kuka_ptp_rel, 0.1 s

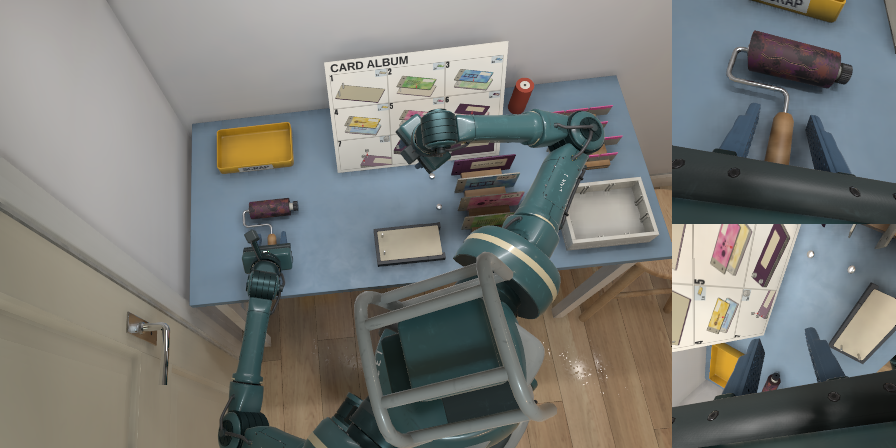R joints 47 82 -24 134 -97 103 -33, 357 -352 1031, 32 -11 -94, -93 17 -33, 46. L joints 45 19 -63 90 -146 48 18, 549 -48 824, 54 -54 -64, -71 -70 0, 51. Torso joints 368. Base. Camera 37 161 2119, 29 -24 -93, -76 -64 -7

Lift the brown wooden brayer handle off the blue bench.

L: PTP_REL {A1 -0.02, A2 -0.11, A3 -0.08, A4 -0.09, A5 -0.33, A6 0.12, A7 0.08}
L: GRIP(13.4)
